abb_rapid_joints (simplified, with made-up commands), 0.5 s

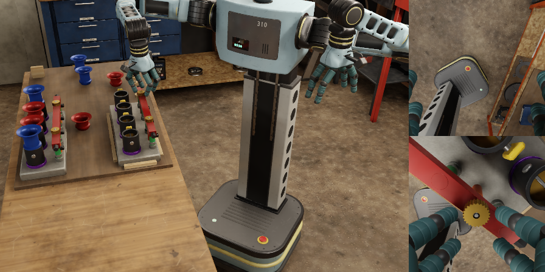R joints 106 75 -102 124 -82 92 -38, 374 -285 983, -7 0 -100, -6 -100 0, 35, tips 18 -26 131, 19 25 131, -19 25 131, -19 -25 131. L joints 126 82 -95 117 -70 115 9, 355 352 1133, 0 0 -100, 87 -50 0, 112, tips 19 66 131, 19 -66 131, -19 -66 131, -19 66 131. Torso joints 692. Base. Camera 1500 612 1702, -73 -42 -54, -50 86 1
T_ROB_R: MoveAbsJ [105.7,75.4,-102.4,124.2,-82.2,92.5,-38.1], v10, fine, tool0;
T_ROB_R: g_MoveTo 35.0;
T_ROB_R: Set_thumb [18.4,-25.7,130.6];
T_ROB_R: Set_index [18.6,25.4,131.1];
T_ROB_R: Set_middle [-18.6,24.9,131.0];
T_ROB_R: Set_ring [-18.6,-24.9,131.0];
T_ROB_L: MoveAbsJ [126.4,82.1,-95.1,117.0,-70.3,114.6,9.2], v10, fine, tool0;
T_ROB_L: g_MoveTo 111.7;
T_ROB_L: Set_thumb [18.6,66.1,131.0];
T_ROB_L: Set_index [18.6,-66.1,131.1];
T_ROB_L: Set_middle [-18.6,-66.1,131.1];
T_ROB_L: Set_ring [-18.6,66.1,131.0];
Set_torso [692.1];
Set_base [0.0,0.0,0.0];

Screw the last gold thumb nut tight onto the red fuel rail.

T_ROB_R: MoveAbsJ [106.4,75.5,-103.6,123.6,-86.8,93.2,-113.4], v40, fine, tool0;
T_ROB_R: g_MoveTo 34.8;
T_ROB_R: Set_thumb [18.9,-26.1,130.5];
T_ROB_R: Set_index [18.6,26.1,130.9];
T_ROB_R: Set_middle [-18.6,24.6,130.3];
T_ROB_R: Set_ring [-18.6,-25.0,130.9];
T_ROB_L: MoveAbsJ [126.2,82.3,-95.3,117.3,-70.5,114.3,9.2], v10, fine, tool0;
Set_torso [694.2];
Set_base [-0.3,0.1,0.0];
